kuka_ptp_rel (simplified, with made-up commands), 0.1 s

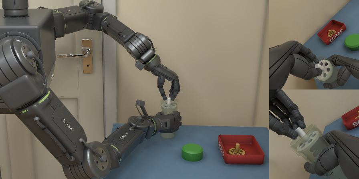R joints 29 -3 -67 74 -49 -22 160, 494 242 897, 17 97 -16, 98 -17 1, 24, tips 13 17 103, 18 56 104, 4 51 104, -10 59 101, -21 67 91. L joints 92 67 -106 127 44 -57 69, 486 220 969, 5 -3 -100, -99 12 -6, 10, tips 13 -28 105, 18 -53 106, 3 -48 105, -11 -46 102, -24 -47 92. Torso joints 748. Base. Camera 287 -1091 1466, 6 94 -34, 100 -6 1

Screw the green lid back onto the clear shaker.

R: GRIP(9.3)
R: SET_little({little_x -2.5, little_y 0.1, little_z 0.5})
L: PTP_REL {A1 0.41, A2 -2.17, A3 0.53, A4 -0.28, A5 0.32, A6 -2.93, A7 2.74}
L: GRIP(31.1)
L: SET_thumb({thumb_x 0.0, thumb_y 5.8, thumb_z 0.0})
L: SET_index({index_x 0.0, index_y -5.4, index_z 0.0})
L: SET_middle({middle_x 0.0, middle_y -4.3, middle_z 0.5})
L: SET_ring({ring_x 0.0, ring_y -6.8, ring_z 0.0})
L: SET_little({little_x 0.4, little_y -5.8, little_z 0.0})
